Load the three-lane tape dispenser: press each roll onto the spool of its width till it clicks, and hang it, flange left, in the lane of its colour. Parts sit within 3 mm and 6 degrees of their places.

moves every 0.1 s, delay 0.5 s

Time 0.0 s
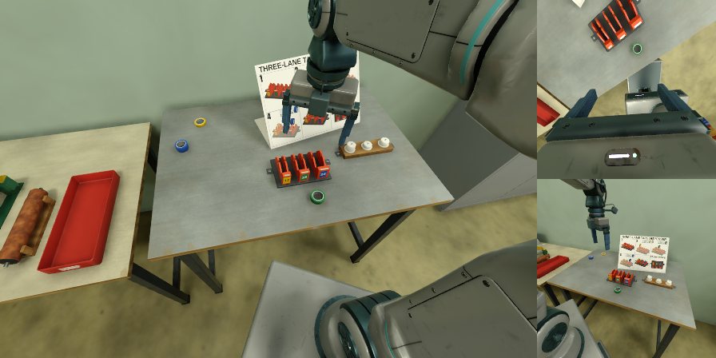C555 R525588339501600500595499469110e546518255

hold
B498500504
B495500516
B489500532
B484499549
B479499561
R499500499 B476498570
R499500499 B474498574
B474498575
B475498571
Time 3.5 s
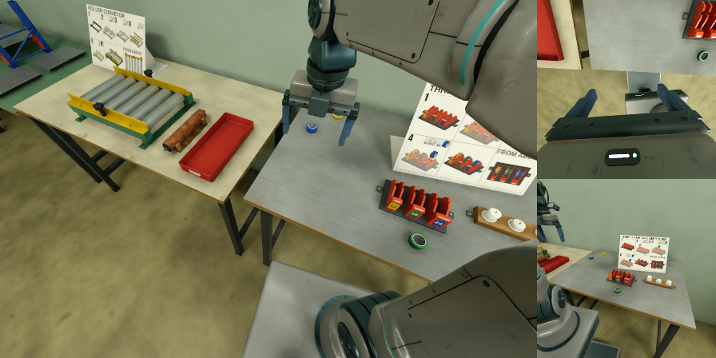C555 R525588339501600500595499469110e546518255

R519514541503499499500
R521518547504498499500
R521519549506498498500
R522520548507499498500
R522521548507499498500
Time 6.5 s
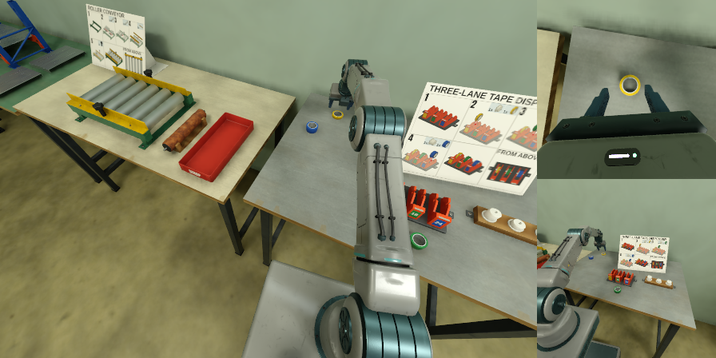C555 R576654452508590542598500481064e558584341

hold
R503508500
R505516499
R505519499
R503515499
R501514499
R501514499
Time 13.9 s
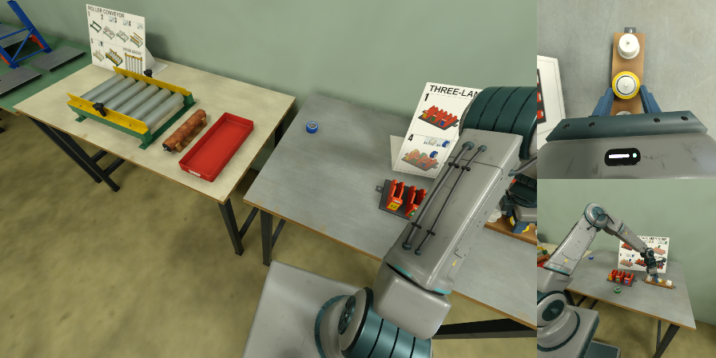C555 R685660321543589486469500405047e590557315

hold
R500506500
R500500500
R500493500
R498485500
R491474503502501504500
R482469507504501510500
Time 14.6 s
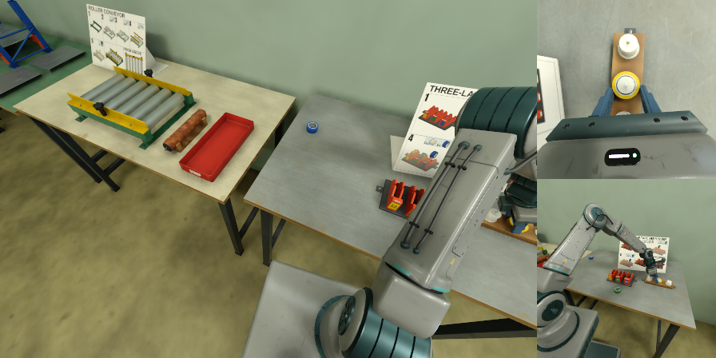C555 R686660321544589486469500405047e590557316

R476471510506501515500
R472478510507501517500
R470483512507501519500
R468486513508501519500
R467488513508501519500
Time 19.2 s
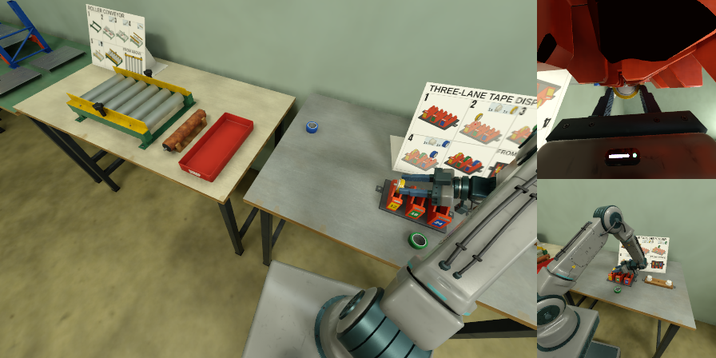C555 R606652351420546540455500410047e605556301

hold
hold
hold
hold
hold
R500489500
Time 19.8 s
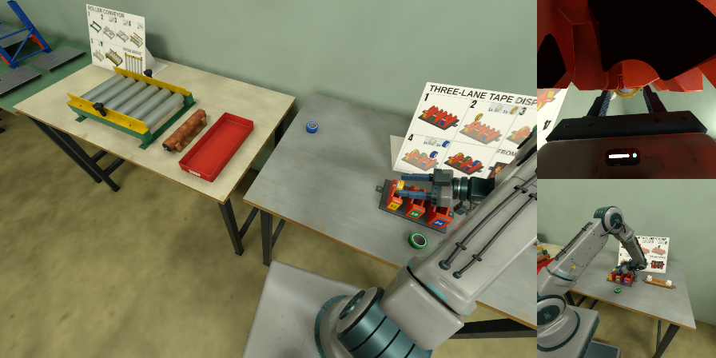C555 R606653351420546540455500411064e605557301

R500479499
R499474494497500495500
R500476489493501490500
R500481486491502486500
R500489484489503484500
R500494484489502483500
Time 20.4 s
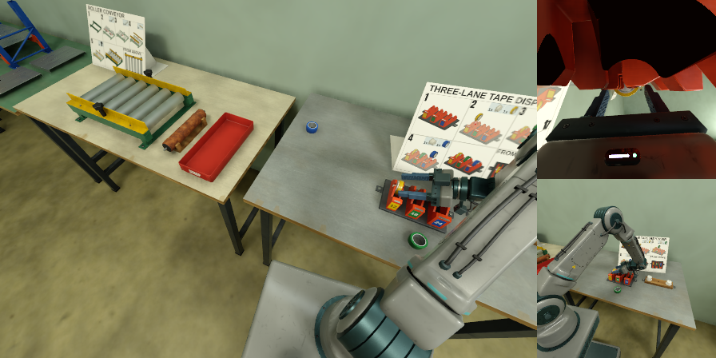C555 R606652351420546540455500411064e604556301

R500496483489502483500
R501497483489502483500
R501498482488503483500
R500499482488502484500
R500500482489502484500
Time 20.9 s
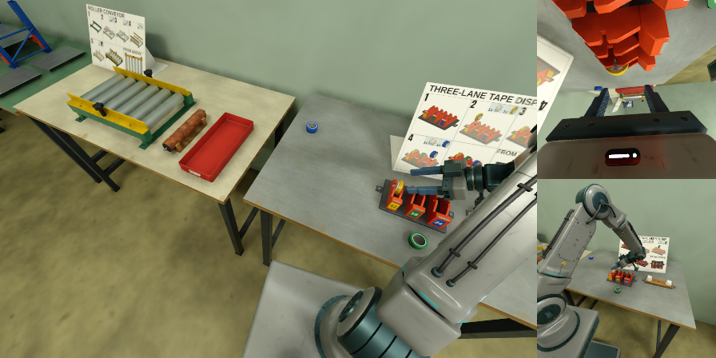C555 R606641346432564535453498412064e592542295

R501501482489502483500
R501502482489502483500
R501503482489503483500
R502504482488503483500
R501504482488502483500
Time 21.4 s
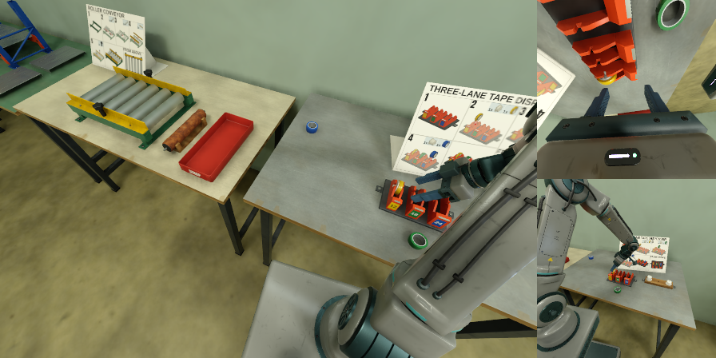C555 R607640337456587522448495415064e576531289

R501505482489502484500
R501507482489502484500
R501508482488503483500
R501509483488503483500
R501510483489503483500
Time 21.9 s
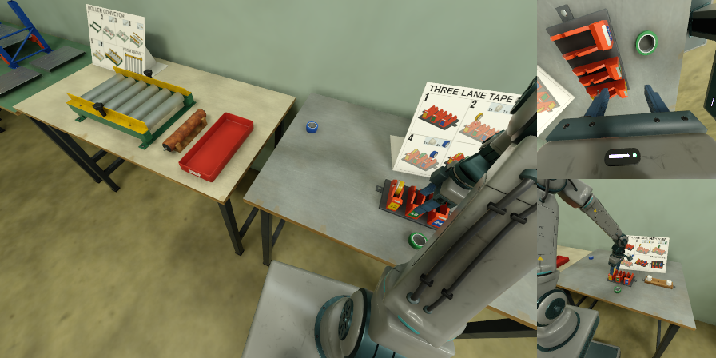C555 R607641327485599505443495418064e564525284

R502512484489502483500e476509524
R502514485489502484500
R501518488490502486500
R501520489492502489500
R501517494
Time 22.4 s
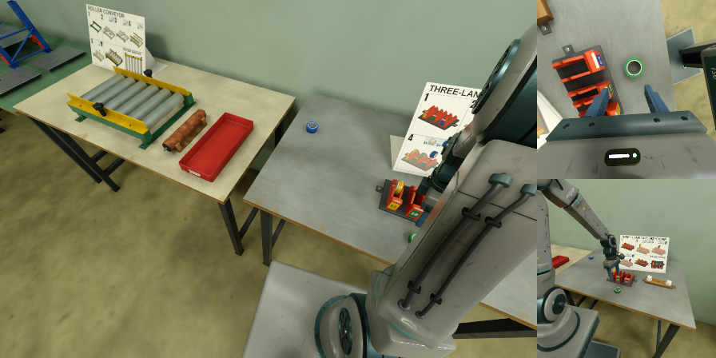C555 R608645318514598485438497422064e554524285

R500512497
R501507499
R500504500500500500500
hold
hold
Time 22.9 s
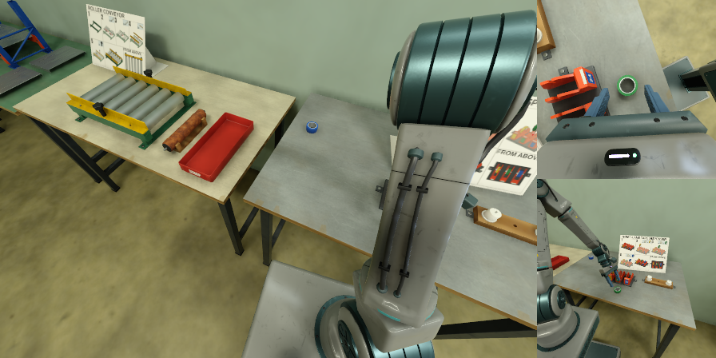C555 R609653311538587468435500424064e543531300

hold
R501509500
R502518501
R502520501
R501517501
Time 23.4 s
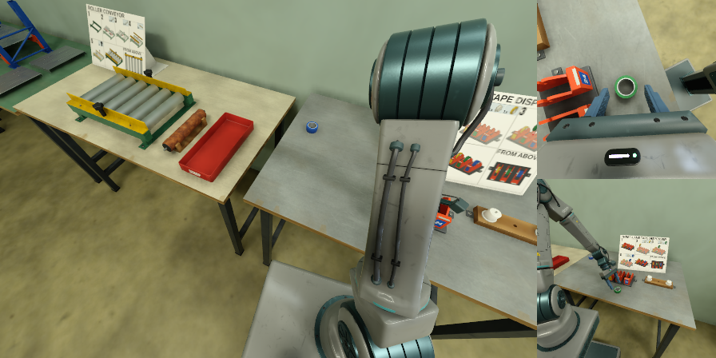C555 R609656310539586466435500424064e542534304

R500512500
R500508500
hold
hold
R500501500500500500460
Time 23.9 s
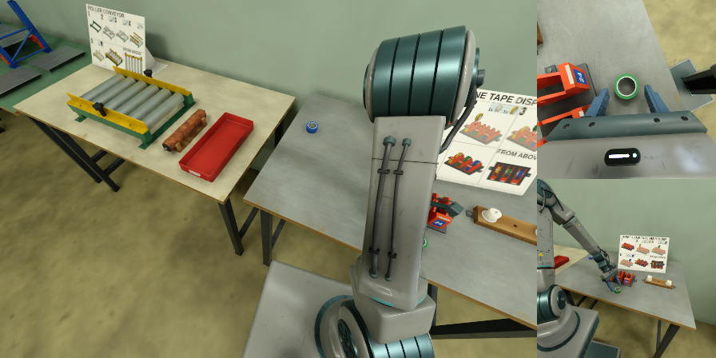C555 R609662311539586466435500424064e542538309

R500501500500500500460
R501501501501500500460
R501501500501500500490
R501500500500500500490
R501494500500500499490
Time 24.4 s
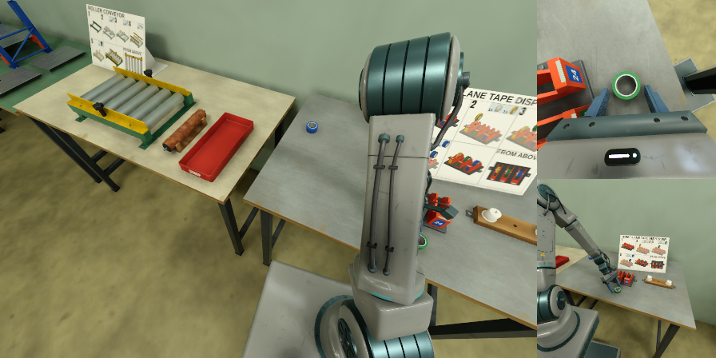C555 R610665311539586466435500424064e543541313

R503485500
R510473500
R521466500
R536466501
R546470501
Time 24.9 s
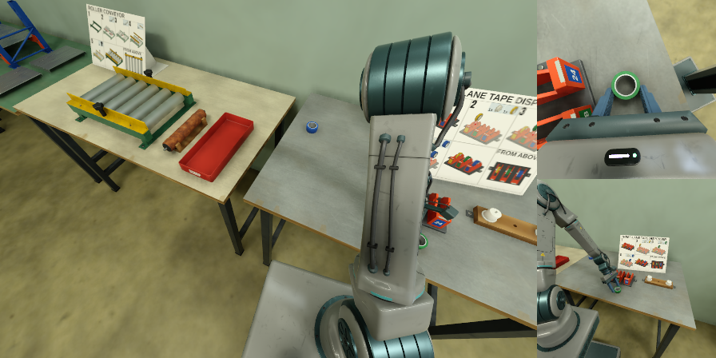C555 R609665311539586466435500424047e543540313

R553477502
R555482502
R556487502
R557490502
R558492502e537511505
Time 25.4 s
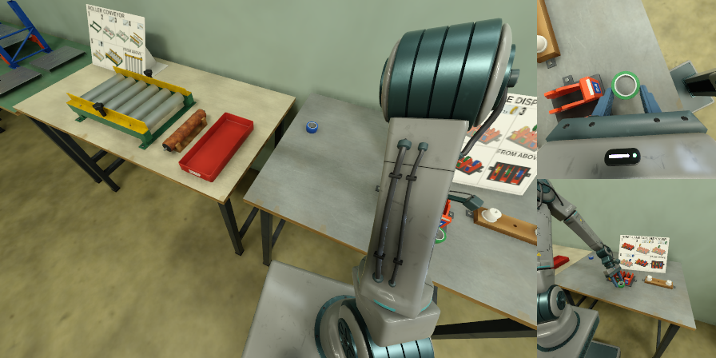C555 R618652311539586467435501424047e546534304

R558494502
R558496502
R557499502
R558501502
R558504502
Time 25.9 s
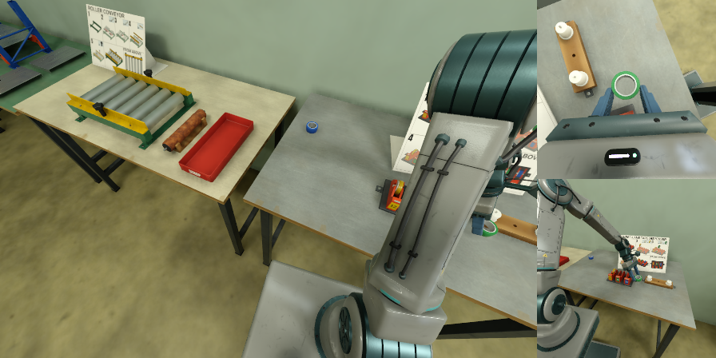C555 R646643312539586466434500425047e562536305

R557508502
R554511502
R543515502
R529517502
R514515502
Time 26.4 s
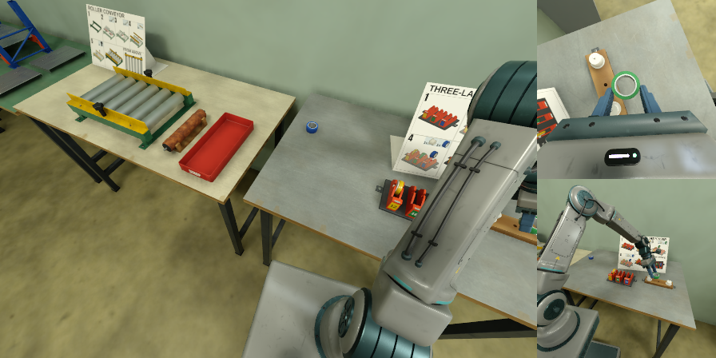C555 R676642313539586466434500425047e583546308

R505510501
R501506500
hold
R499502500
hold
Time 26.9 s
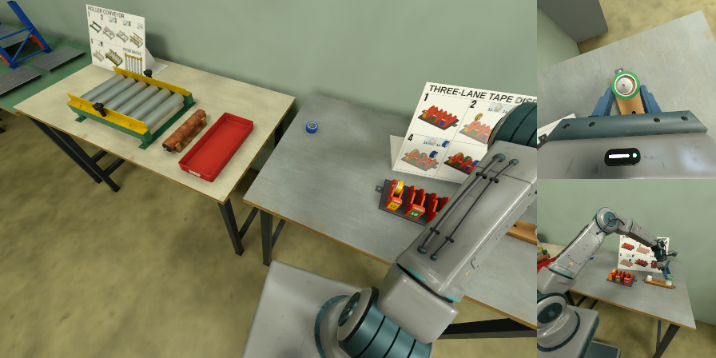C555 R700648314538586466434500425047e601561309

hold
R500500500
hold
hold
R500504500
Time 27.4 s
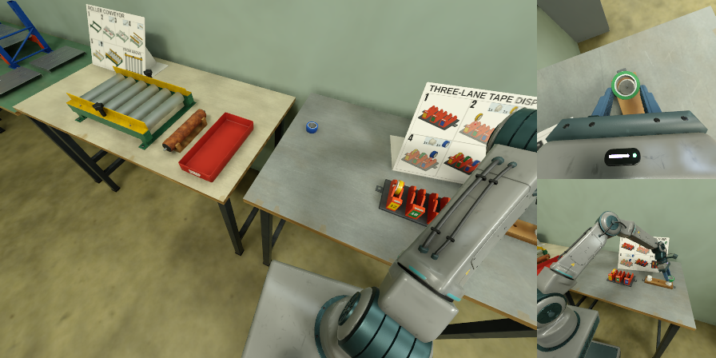C555 R702652314539586466434500425047e603563310

R499508500
R499510500
R500508500500499501500
R500509500
R500510499500500500500
R499513500
R499514500
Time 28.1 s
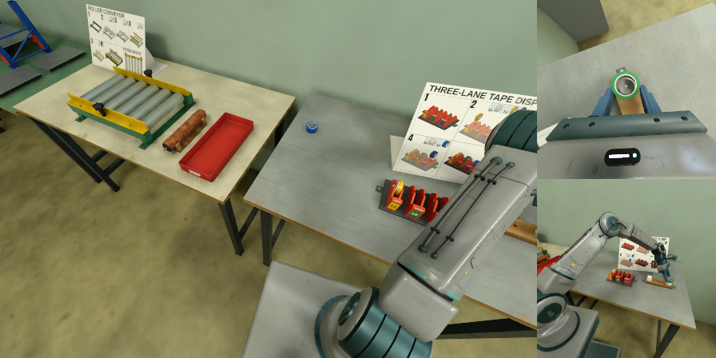C555 R701654314539586466434500425047e603564310

R500513500
R500512500
R500513500
hold
hold
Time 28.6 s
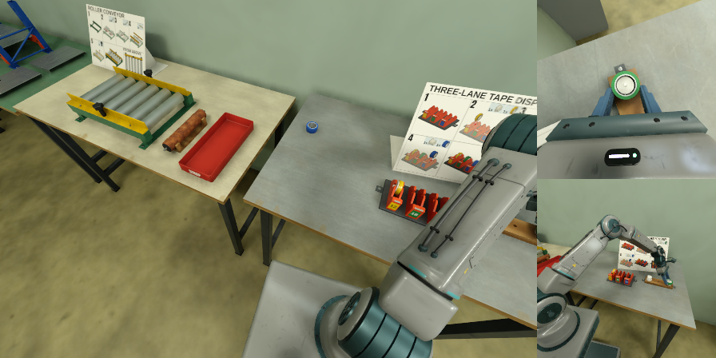C555 R701660314539586466435500424047e604567311

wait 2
R500506500
R500500500
R500493500
R498484501501500501500
R489475504503499505500
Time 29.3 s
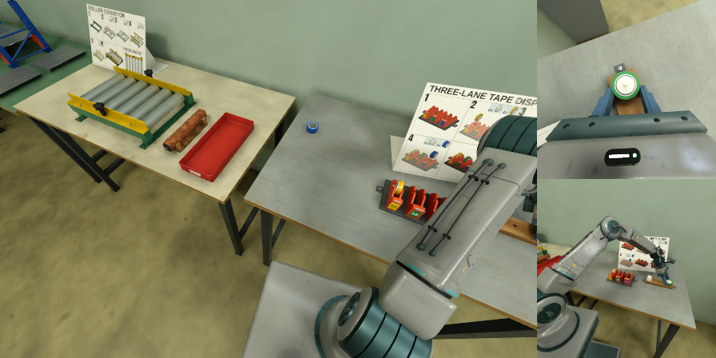C555 R702660314540585465435500424047e605568313

R480471508506499509500
R473473510509498513500
R469480512510497516500
R467485512511497517500
R466488513511498517500
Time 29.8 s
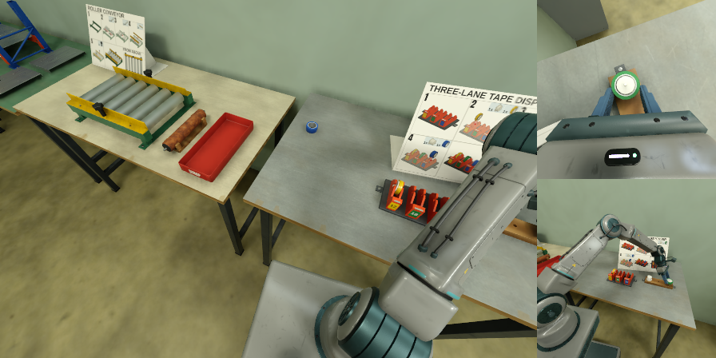C555 R701656314538586467435499424047e604566311

R466489513511498517500
R466491513511497517500
R466492512511497518500
R466493513511497518500
R466494513512498517500
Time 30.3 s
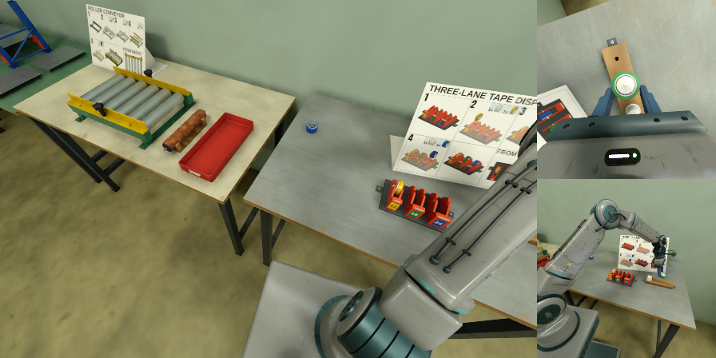C555 R686645320516597483439497421047e602553300

R466495513512498517500
R466495512511497518500
R466496513511497518500e509501487
R466497513511497517500
R466497512511498517500
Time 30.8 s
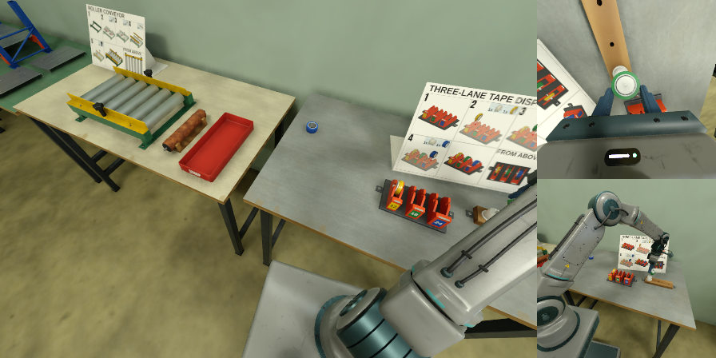C555 R668641326487599502444494418047e603548291

R466498512511498517500
R467500512512497517500
R467500512512497517500
R467500512511497518500
R466501513511498517500
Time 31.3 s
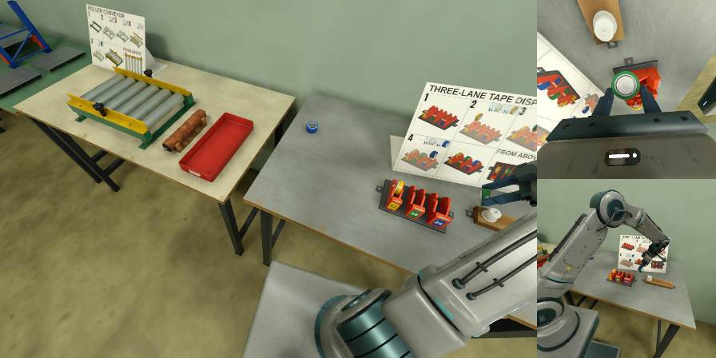C555 R651638333458588520449495414047e606547285

R465503513510498516500
R467506512507498511500
R472508510504499506500
R483509506
R493508502501500501500
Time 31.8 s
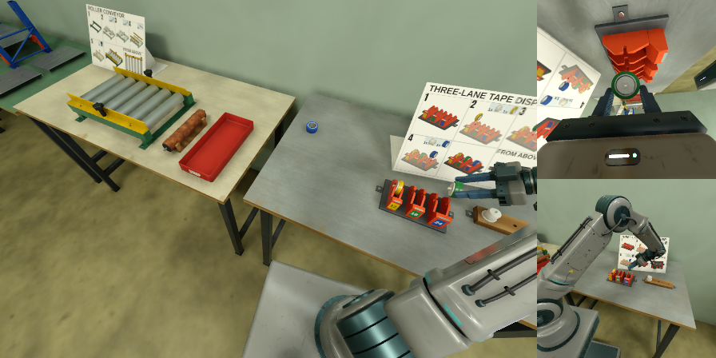C555 R633638339432566533454498411047e610549282

R499507501
hold
R500502500
hold
hold
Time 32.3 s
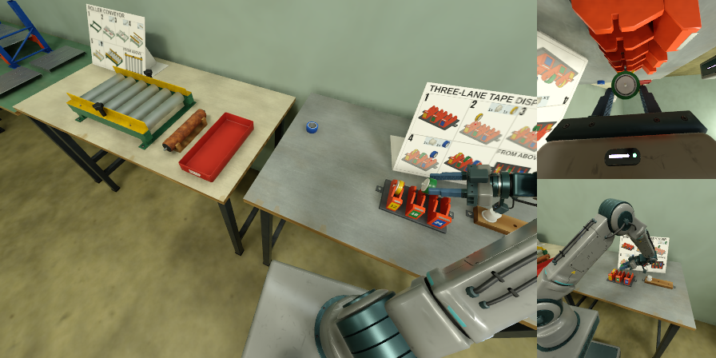C555 R620642344423552538456500410047e612552283

hold
R499503501499500500500
R499507501
R499508501499500501500
R500508500
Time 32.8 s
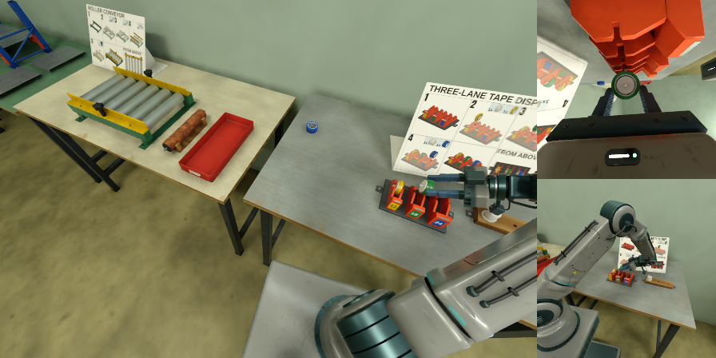C555 R620643344423552538456500410047e613553283

R500510500
R500513500
R500515500
R500515500
R500512500
R500508500
